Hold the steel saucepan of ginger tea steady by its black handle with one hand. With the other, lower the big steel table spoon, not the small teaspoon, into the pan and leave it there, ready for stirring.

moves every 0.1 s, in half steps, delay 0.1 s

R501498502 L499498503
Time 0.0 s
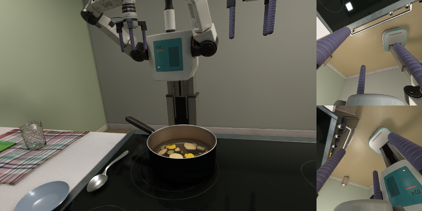C517 R471497474500600500409500542116e405434547 L576496395500600500409500542116e544419487

R500502500 L493502499500502500500
R499506494497500499500 L482508496498504501500
R499512480495498496500 L460516490497510499500
R497520470494498494500 L439524483497516499500
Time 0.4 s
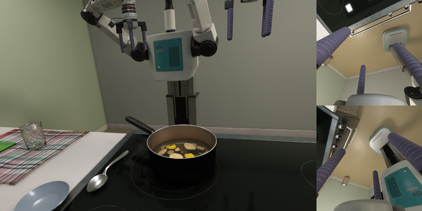C517 R471499472501600499409502541116e404436546 L572498393500600499411501546116e543420487

R495528457492498493500 L422532478495520498500
R495534448488498491500 L414538476495522498500
R496538443485496490500 L412540475496524500500e489512488
R497538440484496488493 L412538475494524501487e499510485
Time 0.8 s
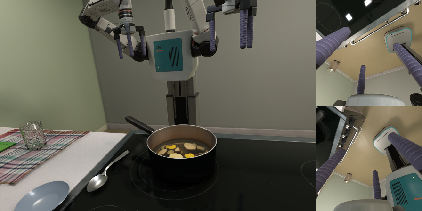C517 R470506461508599491408511539116e401441541 L553507387501600496420503560116e538423486

R499538439484496488500 L413536474493524499500e501510481
R497538440484496488485 L413538474493526499474e498514476
R496540438484496488500 L413540474494526501500e500516470
R498540437483496486492 L413542474494526501488e496522468
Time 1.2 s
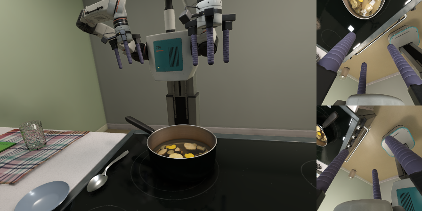C517 R469514449516597482409522535101e398448538 L536515382501600492431506572090e537425483

R499540439483496486500 L412542472493526499500
R499538439483496489492 L413542474493526499489
R499538439483496489500 L413542474494526501500e483538464
R502538440483496486492 L413544474494526501488
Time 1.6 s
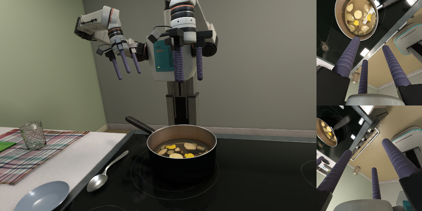C517 R468525433527592471411535528085e394459531 L514526375499599488449510585066e533432476

R502538440483496486500 L418546474493526499500
R500538441484496488492 L416546475493526499489e481550460
R500538441484496488500 L416546475494526501500e487554455
R504540439484496488500 L418548474494524501500e481562456
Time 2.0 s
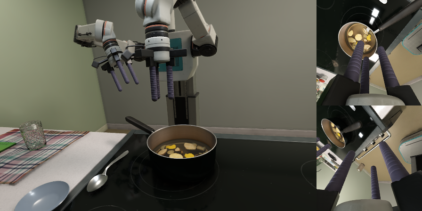C517 R468533419537585463414546521070e393470526 L495536369497599484467514593041e529442468

R506540440484498488500 L420552475494524501500
R505540443484498488500 L421554476494524501500
R506540444485496490500 L424556477494518501500
R507540446485496490500 L424560477496512500500
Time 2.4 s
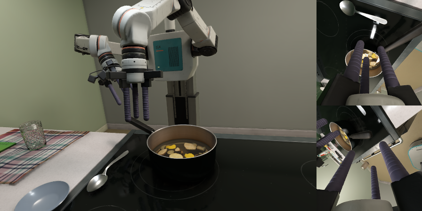C517 R469542408544578456417554514070e393479522 L479547364494598482482517597041e525453462

R511536453489498492500 L435562481
R512534464 L449564485
R514524475 L465556489
R510514485 L485542497
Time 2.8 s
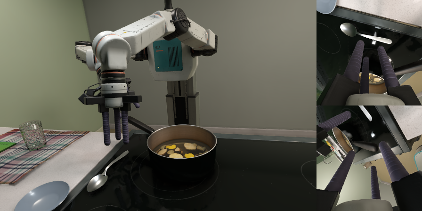C517 R471551397548574453420559510070e397489515 L464563359494598481485518597041e520479454

R508506493 L496522502
hold
hold
L505498504
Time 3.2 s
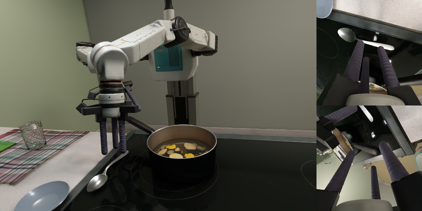C517 R472552396548574452420559510070e398490514 L463566359494598480485518597041e520482453

hold
hold
hold
L507496508
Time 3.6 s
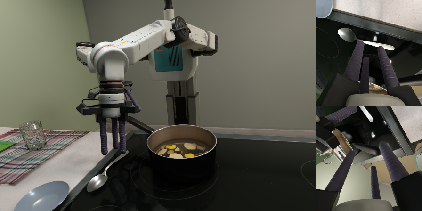C517 R471552396548574452420559510070e398490514 L463566358494598480485518597041e520482453

R505496504 L509496509
L507496508
hold
R501498502
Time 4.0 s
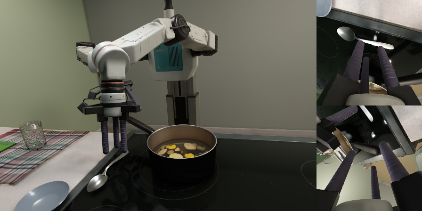C517 R472552396548574452420559510070e397490514 L464566359494598480485518597041e520480454

L505498504
R503502501 L505500504500500500496
R509508495 L503506505
R517520489 L503518505500502500493
R526534477 L503528505
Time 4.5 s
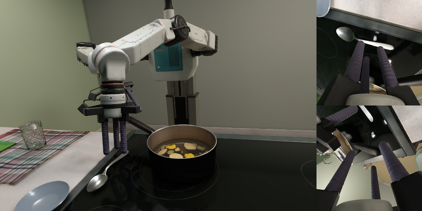C517 R473554395548574452420559510070e399491512 L464568359494598481486518597034e520482453

R532544471 L503532505
R530542472 L502530504498500501500
R525534480 L504520503
R518522488 L504514507
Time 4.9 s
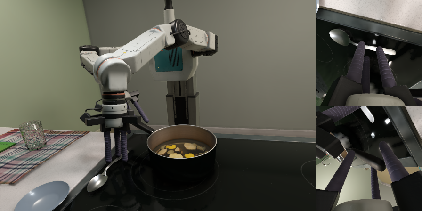C517 R479563388548574453420559510070e405497506 L464575359493598480486519597034e519485453

R512514493 L504510507
hold
hold
hold
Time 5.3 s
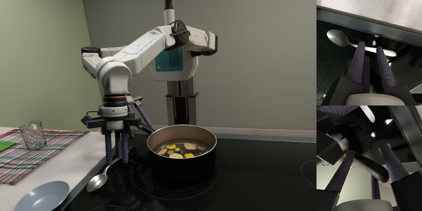C517 R481565387548574452420559510070e407498504 L464575359493598480486519597034e519486453

R501498502500500500460 L503502505500500500466
R501498502500500500460
R501498502500500500460
R501498502500500500460
R501498502500500500490
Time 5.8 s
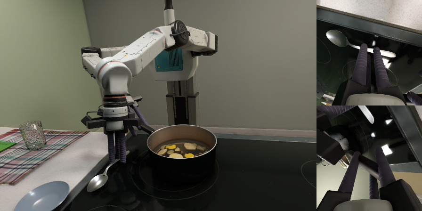C517 R481565387548574452420559510036e407498504 L464576359494598480486519597018e519486453

R501498502500500500490
R501498502500502500490
hold
hold
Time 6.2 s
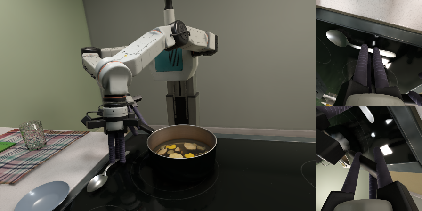C517 R481565387548574452420559510035e407498505 L464576359493598480486519597016e519486453

R501498502501500502500
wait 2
L505486504
L506468506
L509438509
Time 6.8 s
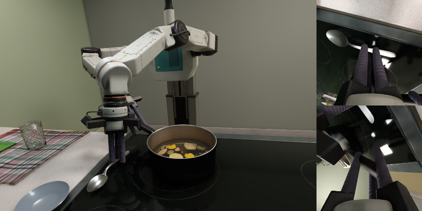C517 R481565387548574452420559510035e407498505 L464574359493598480486519597016e519483453

L513416511503500501500
L517404514514496506500
L524406519527490513500
L537412519534488516500
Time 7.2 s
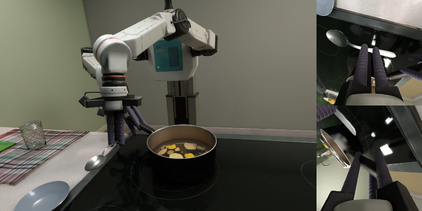C517 R481565388548574452420559510035e407498504 L466556361491599486483512598016e524473452

L549422519534490516500
L565440519534490516500
L576460523534488516500
L586476524534488516500
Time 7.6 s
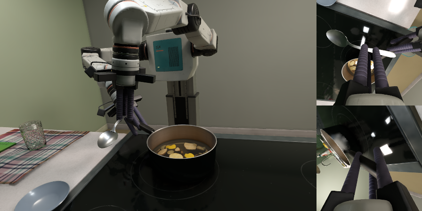C517 R481565387548574453420559510035e407498504 L477542364480598509475486596016e537469446

L589486522533490514500
L588494521533490514500e559526470
L583500519530490513500e556530472
L565502515521494509500
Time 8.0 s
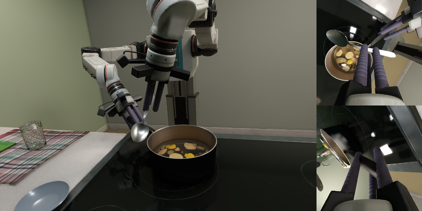C517 R481565387548574453420559510035e407498505 L495539367468590529471461587016e551468441

L543502513514496506500
L520502512
hold
hold
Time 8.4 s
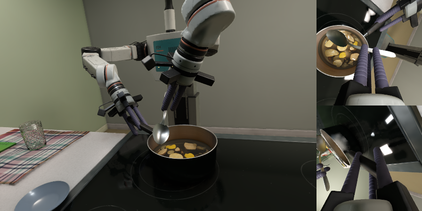C517 R481565387548574453420559510035e407498504 L503540368463585536470452582016e556470439

hold
hold
hold
L497498506
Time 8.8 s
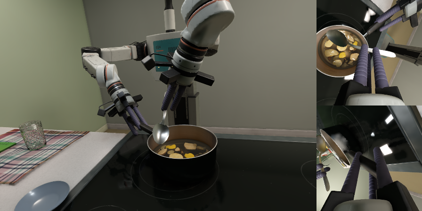C517 R481565387548574453420559510035e407498504 L503540368463586536470452583016e556470439

hold
hold
hold
L499506507499500498500
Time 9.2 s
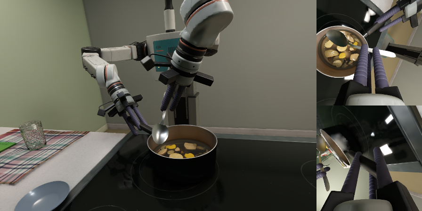C517 R481565387548574453420559510035e407498504 L503540369463586536470452583016e556470439

L499518507498502496500
L499536507499504494500
L501548506498504492500
L501556506498502492500
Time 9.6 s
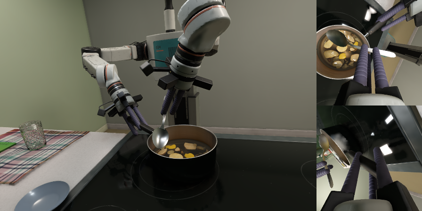C517 R481565387548574453420559511035e407498504 L502546369467587537470454583016e553474439

L501554506498502492500
L501542506
L501528506
L501514506
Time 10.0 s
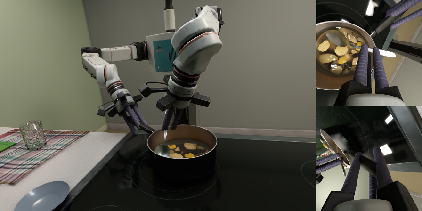C517 R481565387548574453420559510035e407498504 L502557369471589536469456584016e551479438

L501508506
L501506506
L501508506
L501508506
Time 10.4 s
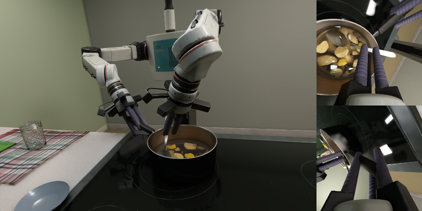C517 R481565387548574453420559511035e407498504 L502559369471589536469456584016e551480438

L501506506
hold
hold
hold
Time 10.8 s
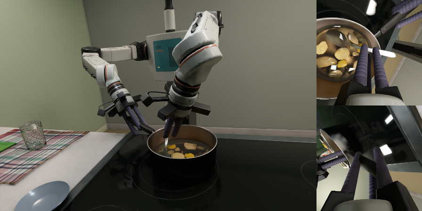C517 R481565387548574453420558510035e407498504 L503561369471589536469456584016e551481438

hold
L499498507500500500516
hold
hold
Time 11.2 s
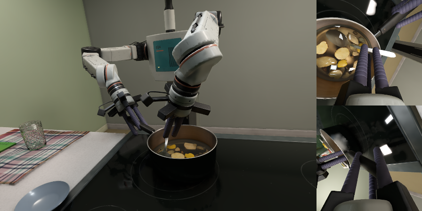C517 R481565387548574453420558511035e407498504 L502561369471589536469456584016e551481438

L501496506498500501500
hold
hold
L501498506
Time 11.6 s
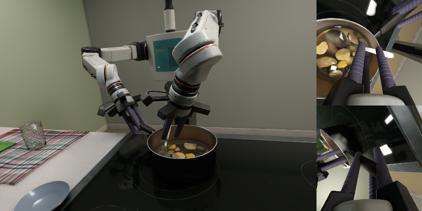C517 R481565387548574453420558511035e407498504 L502561369471589536469456584032e551480438

L501490506
L501478506
L504460507
L505446509500500500507
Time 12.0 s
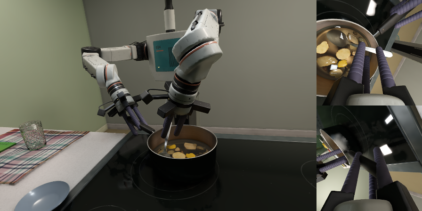C517 R481565387548574453420558510035e407498504 L503558369471589536469456584032e552477438

L509430509
R499498503498500501524 L513420511500500500515
L513422511
R499498503498500501534 L513432511500500500503
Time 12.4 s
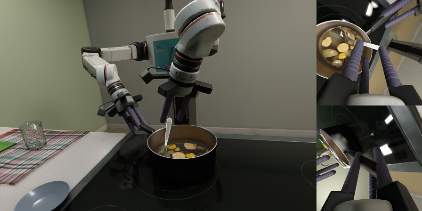C517 R481565387548574453419558510035e407498504 L505543369471589535469456584047e555468440

L510452510
R499496503 L507468508
R495488507 L504484507
R488478516
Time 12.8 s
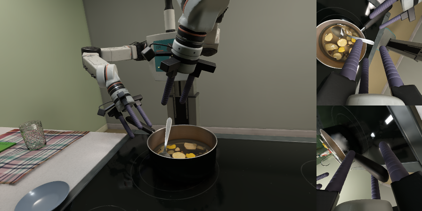C517 R481565387548574453419558510070e407498504 L506534370471589535469456584050e556464441

R476460527
R465446537
R461440541 L499498507
R465442540
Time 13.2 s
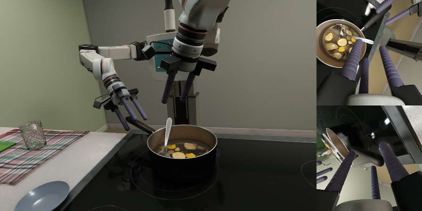C517 R475556393547574452419558510070e399492512 L507533370471589536469456584050e556464441

R473456530
R484472520
R494486510
hold
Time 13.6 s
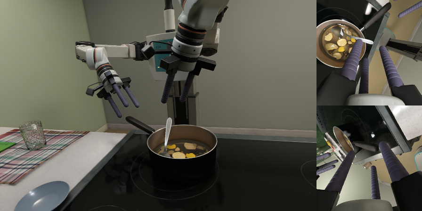C517 R470548398547574452419558510070e395489517 L506533370471589536469456584050e556464441

hold
hold
hold
hold
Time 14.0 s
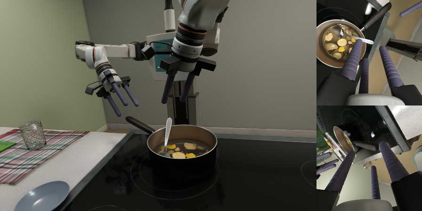C517 R469548399547574452419558510070e395488517 L506533370471589536469456584050e556464441

R498498505
hold
R499498503
hold
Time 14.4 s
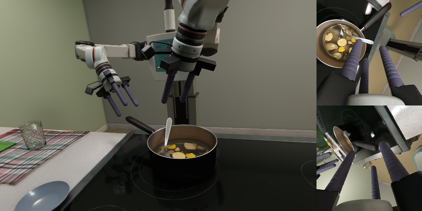C517 R469548399547574452419558510070e395488517 L506533370471589536469456584050e556464441

hold
hold
hold
hold
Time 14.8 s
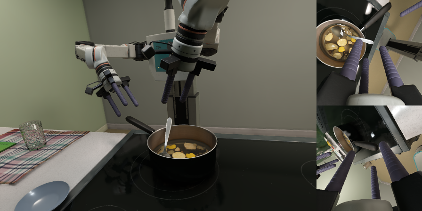C517 R469548399547574452419558510070e395488517 L506533370471589536469456584050e556464441

hold
hold
hold
hold
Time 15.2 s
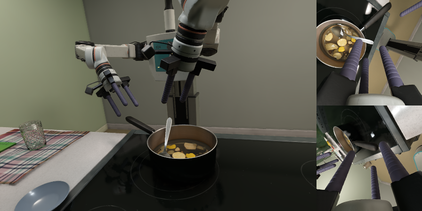C517 R469548399547574452419558510070e395488517 L506533370471589536469456584050e556464441

hold
hold
hold
hold
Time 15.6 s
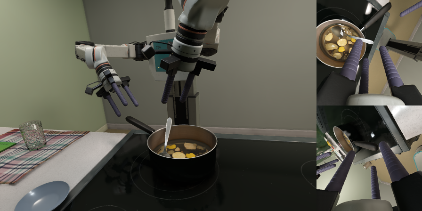C517 R469548399547574452419558510070e395488517 L506533370471589536469456584050e556464441

done
